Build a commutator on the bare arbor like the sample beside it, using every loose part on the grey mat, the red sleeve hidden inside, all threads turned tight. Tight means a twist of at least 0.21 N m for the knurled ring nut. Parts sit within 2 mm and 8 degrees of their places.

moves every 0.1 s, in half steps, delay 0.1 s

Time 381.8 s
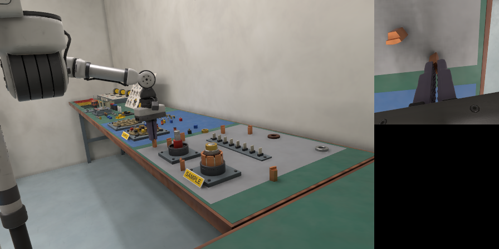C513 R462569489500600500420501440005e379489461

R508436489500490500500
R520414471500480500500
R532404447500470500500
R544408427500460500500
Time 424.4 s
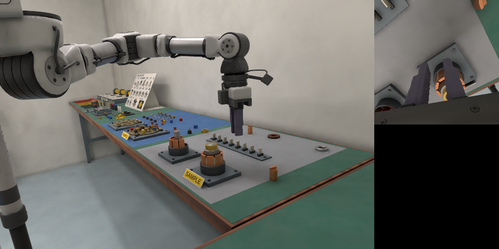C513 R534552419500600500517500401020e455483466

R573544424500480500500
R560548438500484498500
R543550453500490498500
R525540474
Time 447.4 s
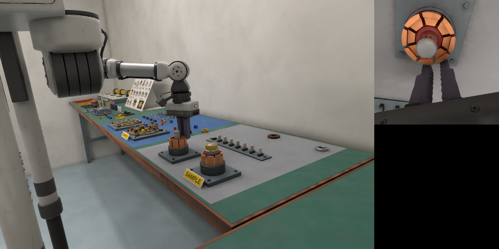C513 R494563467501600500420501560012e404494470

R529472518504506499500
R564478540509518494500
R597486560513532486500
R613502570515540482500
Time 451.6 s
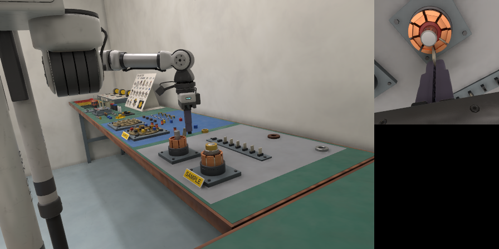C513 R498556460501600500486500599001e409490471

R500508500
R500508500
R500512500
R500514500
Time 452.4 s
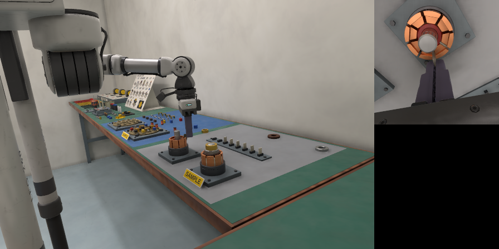C513 R498561460501600500486500599001e409493472

R500514500
R498510500
R498506500
R500504500
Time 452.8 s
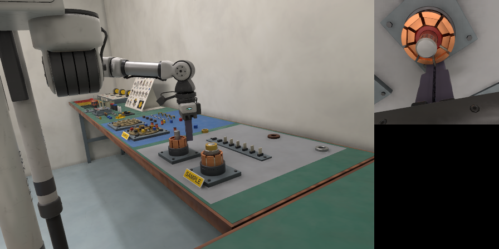C513 R498564460501600500486500599001e409494472

hold
hold
hold
R500500500500500500511
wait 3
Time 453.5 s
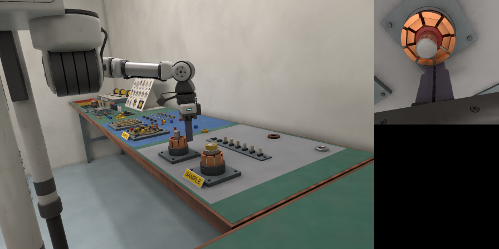C513 R498565460501600500486500599001e409494472

hold
hold
R500494500
R500486500
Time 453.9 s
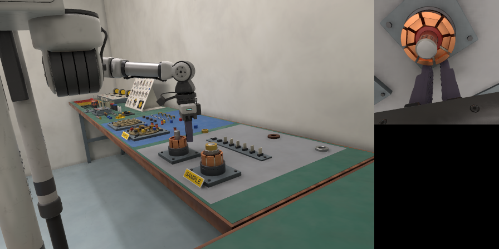C513 R498564460501600500486500599012e409495472

R508478503500498500500
R518472511500496498500
R548474527501488492500
R585482548505476485500
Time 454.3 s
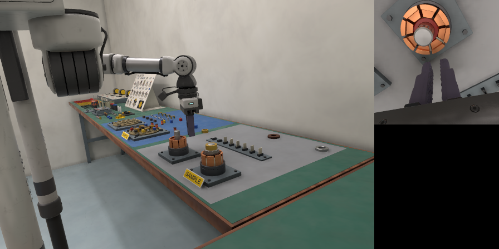C513 R503559463503600501482500598012e412492473

R608494563506466479500
R616508568508460477500
R605522562508462479500e564534516
R586536550509472483500
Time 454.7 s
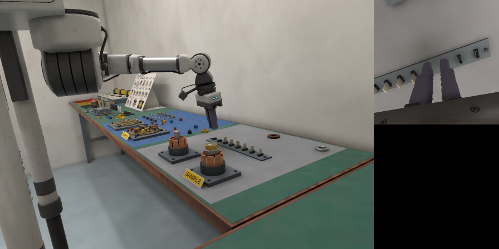C513 R526560476517598508457500590012e426497477

R559538535506482487500
R529532518
R509520506502496498500
hold
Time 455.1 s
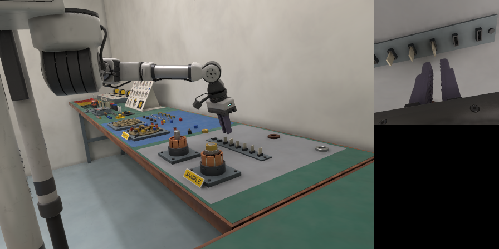C513 R534566481521597512450500586012e431501477

R500502500
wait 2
R500506500
R500512500
R500522500
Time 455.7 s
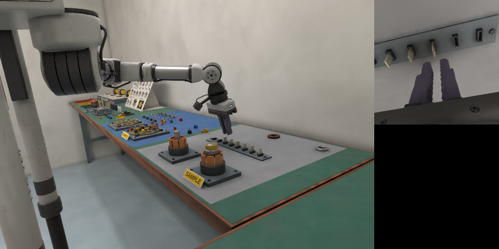C513 R534567481521597513449500586012e432501477

R500526500500500500488
R500518500
hold
hold
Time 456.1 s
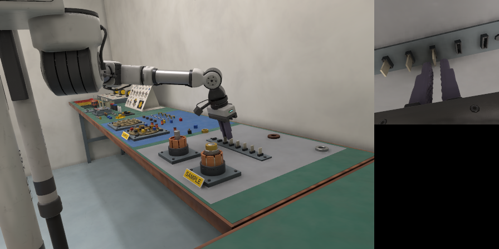C513 R534571481521597513449500586012e432503477

hold
hold
R500496500
R500486500
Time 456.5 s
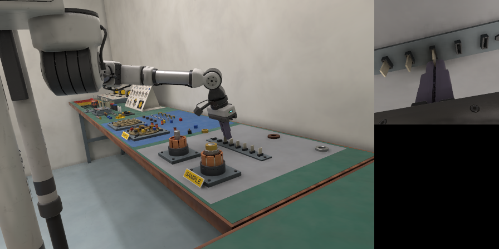C513 R534571481521597513449500586001e432503477

R498472500
R486456497498492502500
R471444493497480504500
R445440488495460505500
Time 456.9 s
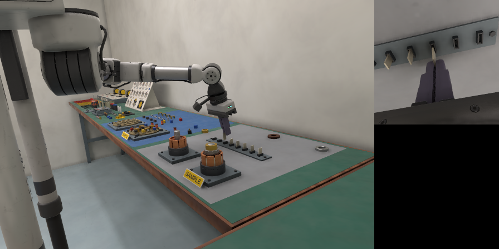C513 R533566481520597513447500585001e431500477

R422444482492442509500e453466491
R412456480488434510500e449476489
R415468478488432508500
R416478479486432508500
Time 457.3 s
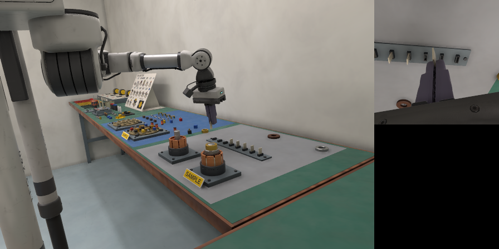C513 R518554477511599513420501560001e422493476

R415484478487432506500
R409490475485434503500
R407500475485436503500
R421514477487450502500
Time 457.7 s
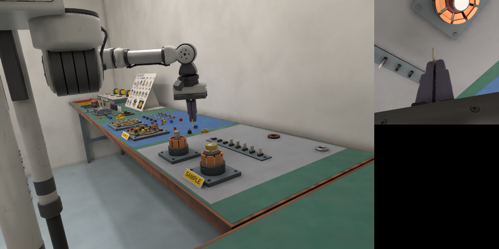C513 R500550473502600507401501514001e408490471

R442524483492466501500
R467526490496482499500
R484520497
R496512499
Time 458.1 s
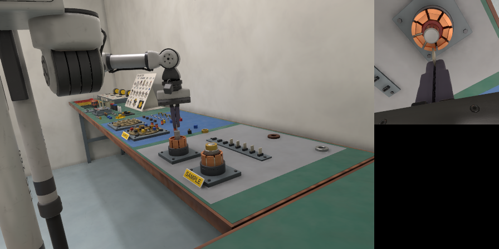C513 R487554469501600501401501486001e396493465

hold
hold
hold
R500502500
R500504500
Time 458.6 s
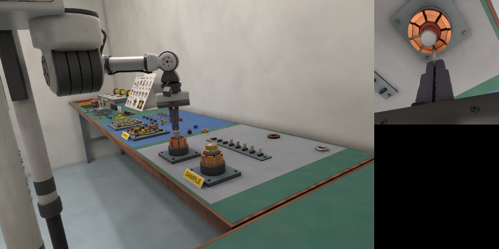C513 R486556469501600500401501486001e396493465

R500506500
R500508500
R500512500
R500514500
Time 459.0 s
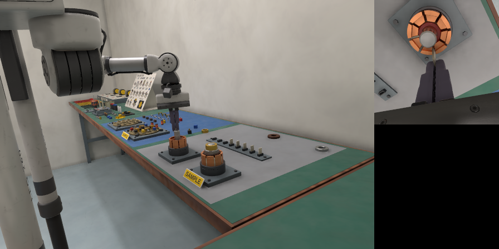C513 R486557469501600500401501486001e396494465

R500518500e501518504
R500520500
R500520500
R500518500
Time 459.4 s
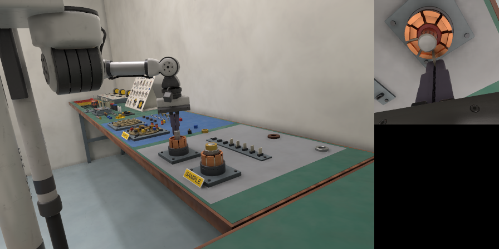C513 R486561469501600500401501486001e396497465

R500514500
R500512500
hold
R500504500
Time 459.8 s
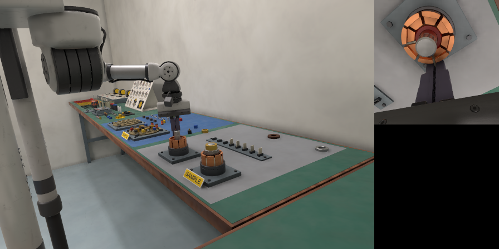C513 R486564469501600500401501486001e396499465

hold
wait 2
R500500500500500500511
hold
hold
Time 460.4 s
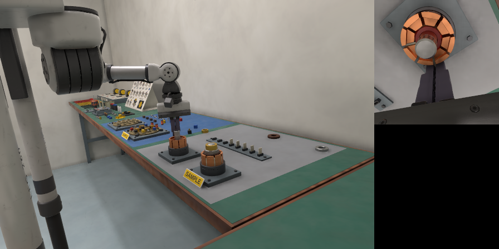C513 R486564469501600500401501486001e396499465

hold
hold
hold
R500494500
R500486500
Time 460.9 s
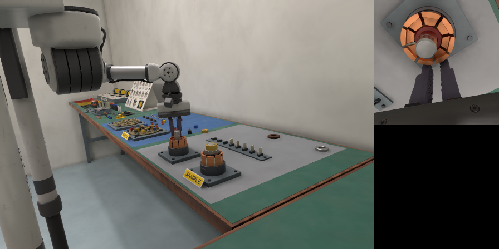C513 R486564469501600500401501486012e396499465

R504468501502494500500
R510446502502480500500
R524436502504462503500
R544438502506444503500
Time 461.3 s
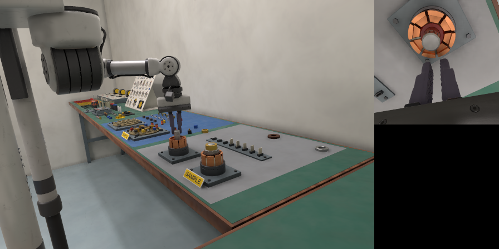C513 R488556469501600502403501476012e399493467

R558450503508432503500
R564468504507428505500
R564486506507426505500
R564498504507426507500
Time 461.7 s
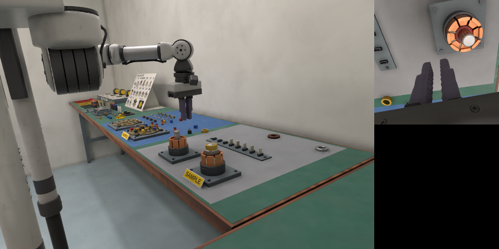C513 R498547469496600505421500438012e411486472

R560506503507426507500
R558510503505426507500e585500516
R559516501503426507500
R559524501502426509500
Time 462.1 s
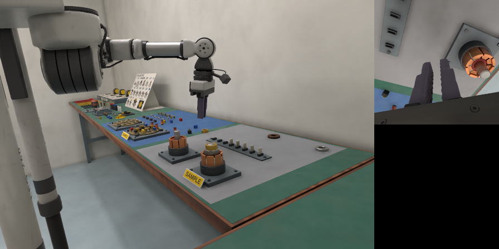C513 R511548470488599505465500406012e429483476

R559530501501428508500
R559538499501428508500
R555548498499432508500
R549556497499440506500
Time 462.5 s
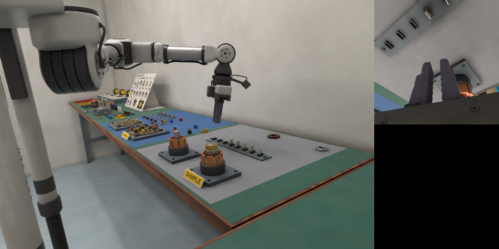C513 R524554470481598496518500402012e446487477

R537556499499456504500
R520546500500476502500
R508528501500490500500
R502512500
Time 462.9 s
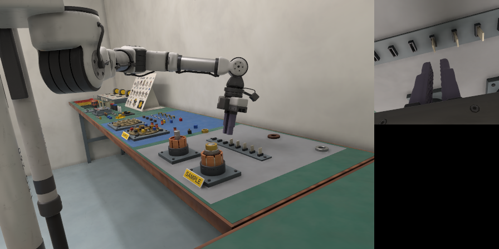C513 R532565470479597488549500413012e455493477

R500502500
hold
hold
hold
R500506500
